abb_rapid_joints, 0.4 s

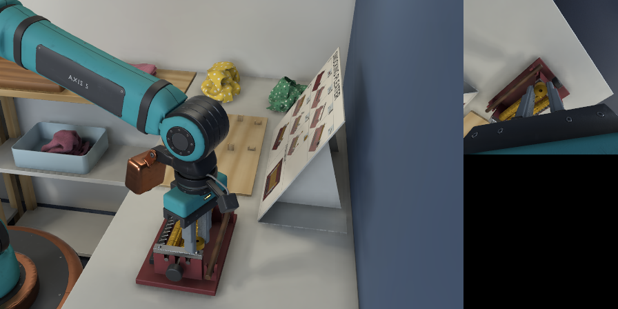R joints 6 6 99 0 75 -168, 711 -71 102, 0 0 -100, -31 -95 0, 25. Camera 984 -684 688, -28 81 -52, 94 34 2
MoveAbsJ [6.2,6.3,98.6,0.1,75.0,-168.3], vmax, fine, tool0;
g_MoveTo 24.8;

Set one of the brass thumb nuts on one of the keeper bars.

MoveAbsJ [6.2,6.5,99.4,0.1,74.0,-168.2], vmax, fine, tool0;
g_MoveTo 0.0;
